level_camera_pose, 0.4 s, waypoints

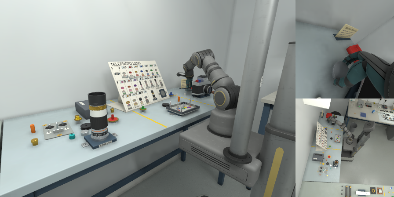R 340 276 1282, 0 100 0, 48 0 88, 51, tips 12 7 105, 20 71 105, 6 71 105. Base. Camera 314, 0 27 96, 100 -2 0
R585569571500600500548500588051t500500500i500500500m500500500 B500500500

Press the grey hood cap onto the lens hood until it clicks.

R568555556500600500533500594036t505547483i497473494m500477494
